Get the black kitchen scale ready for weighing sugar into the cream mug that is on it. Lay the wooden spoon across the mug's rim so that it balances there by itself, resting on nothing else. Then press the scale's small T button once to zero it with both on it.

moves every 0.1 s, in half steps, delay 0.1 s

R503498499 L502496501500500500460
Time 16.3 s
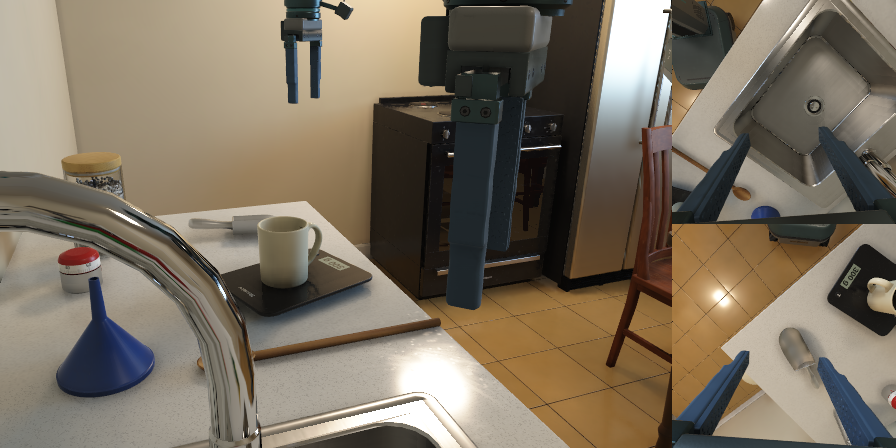C519 R482537536500600500458500409080e506474528 L520537334500600500458500409080e540474349

R508498506 L497496515501496498460
R515498513 L490496537501490496460
R525498524 L479496563503484492500
R532498531 L471496586504478491500
R535498533 L466496597503474488463
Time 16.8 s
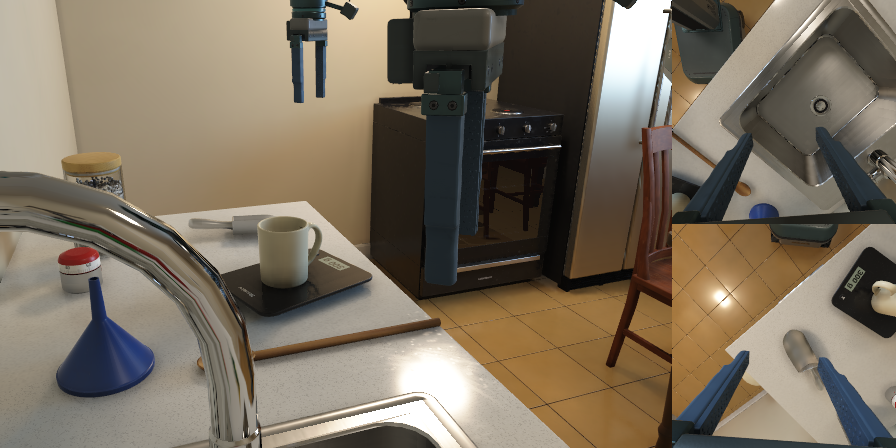C519 R486537541500600500458500409080e510474532 L515537345505600501469503405059e534474357

R537498535 L465494602503474485500
R537498535 L464494601503474485500
R537498535 L464494601503474488500
R537496535 L465492599502474487500
R537496535 L466492600502472487500
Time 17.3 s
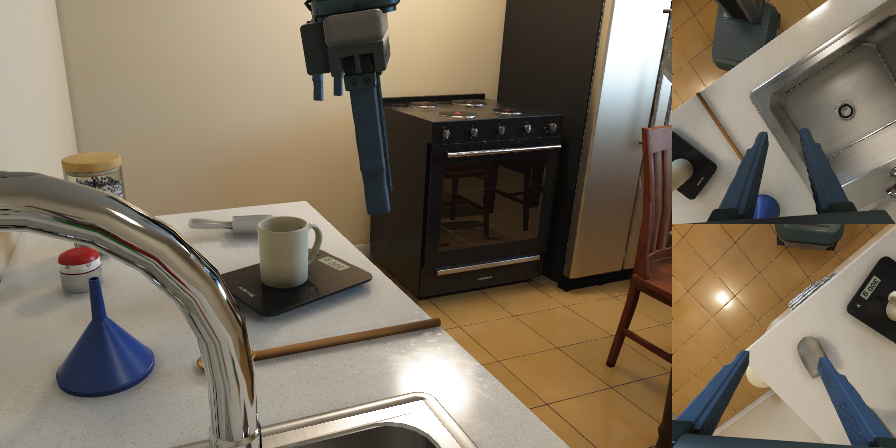C519 R495537550500600500458500409080e519474539 L505536372517598505493507400036e518474376

R537498535 L464490601502472487500
R537496535 L464490601500474486500
R538496533 L464490601498474484500
R538496533 L464488601498474484500
R535496533 L465488599498474484500
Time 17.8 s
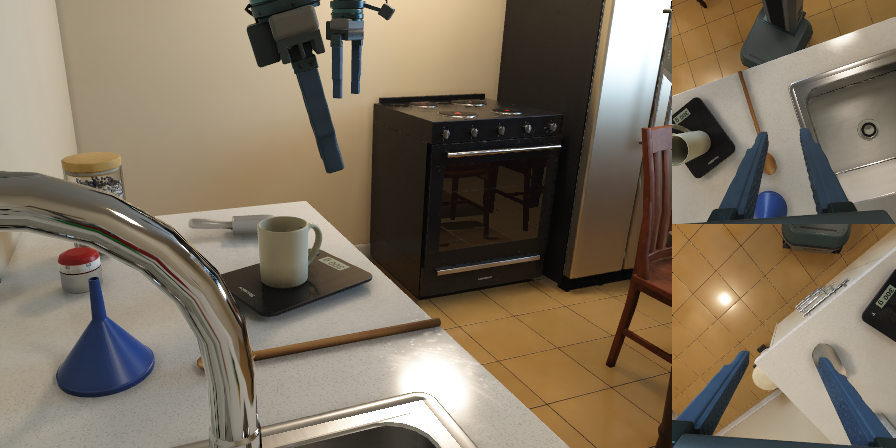C519 R504537558500600500458500409080e526474545 L495534397528596509516505401036e505474392

R535496533 L465488599498476484500
R533496530 L469488585499478487500
R526496522 L478490565499484490500
R515496513 L490492537499490494500
L497496515
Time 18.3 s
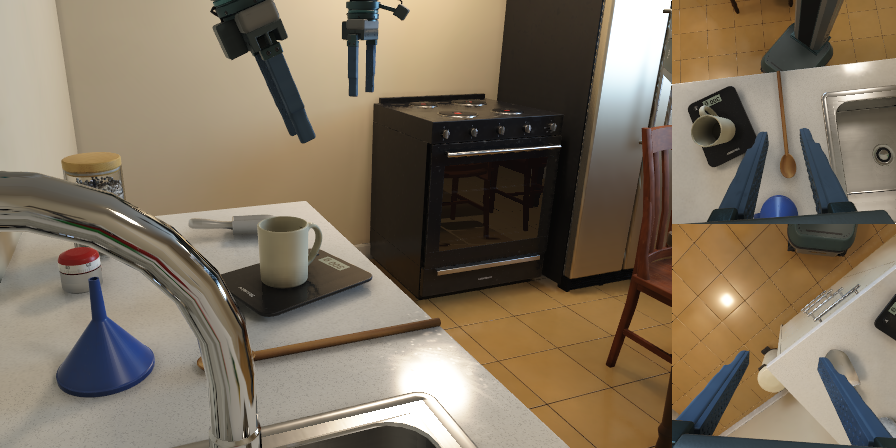C519 R511537565500600500458500409080e533474551 L487532418536592513534500406036e491474409

hold
hold
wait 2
R503498499
R503502499 L501502498
R503510499499500502500e502514501 L503510499e498514499
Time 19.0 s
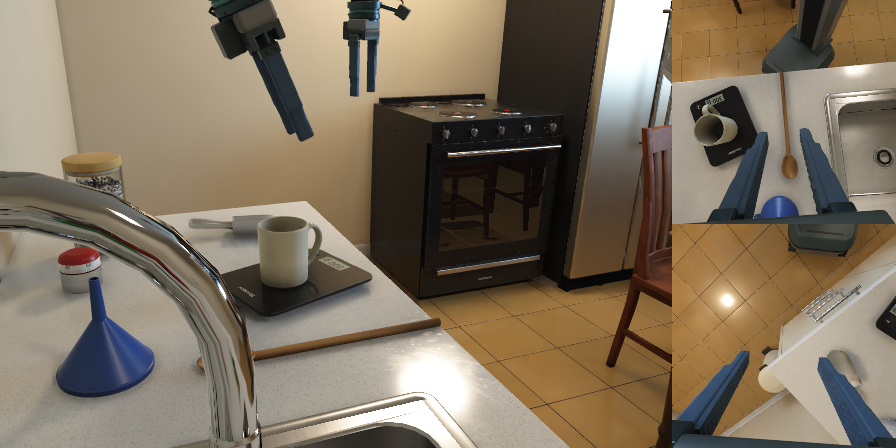C519 R511537565500600500458500409080e533474552 L487532419537592513535500406036e490474410

R503520499e501524503 L503520499e498524499
R503530499e499534502 L503530499e498534499
R503538499e497540501 L503538499e500540500
R501546498e497544501 L503546499e502544501
R500552500e497546501 L502552501e506546502
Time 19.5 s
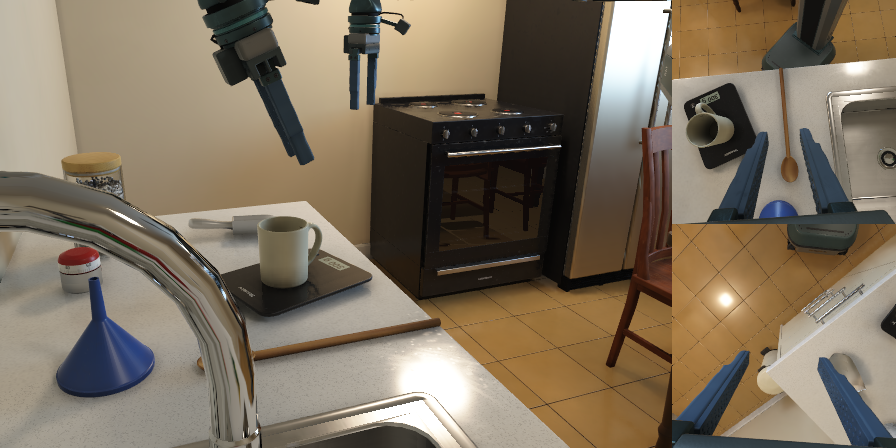C519 R511545565500600500458500409080e534481552 L487540419537592513535500406036e490481410

R502556501e497546501 L502554501e506546502
R503556499e498546499 L503554499e504546501
R503554499e500546500 L503552499e501546498
R503556499e498546499 L501552498e500546500
R503554499e499544502 L501552498e500544500
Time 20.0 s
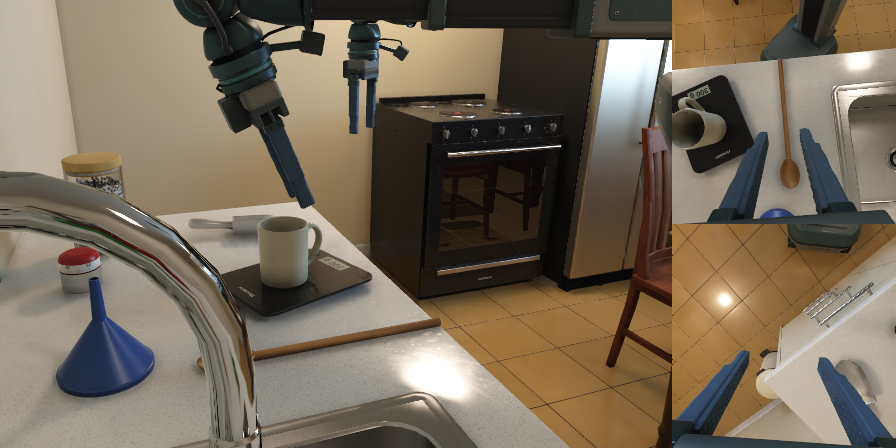C519 R511557565500600500458500409080e534493552 L487553419535593513535500406036e491493411

R503554499e498546499 L503552499e500546500
R503554499e497546501 L503552499e500546500
R503554499e497546501 L503552499e500546500
R502554501e497544501 L503550499e500544500
R502554501e497546501 L503552499e500546500
